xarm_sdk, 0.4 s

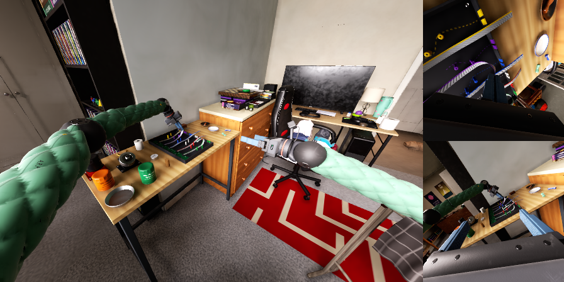R 652 -240 1063, 76 64 -7, 60 -74 -29, 110. L 1107 91 924, 11 -49 -87, 3 -87 49, 2. Camera 153 -14 1339, 87 -10 -48, -12 -99 0
right.set_servo_cartesian([652.4, -240.5, 1063.4, -103.5, -72.4, -37.1])
right.set_gripper_position(850)
left.set_servo_cartesian([1106.9, 91.1, 923.8, 150.5, -4.5, 4.6])
left.set_gripper_position(13)

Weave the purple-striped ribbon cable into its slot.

right.set_servo_cartesian([651.9, -240.2, 1063.8, -103.5, -72.3, -37.0])
left.set_servo_cartesian([1105.9, 72.3, 938.5, 164.2, -1.1, 29.1])
left.set_gripper_position(40)
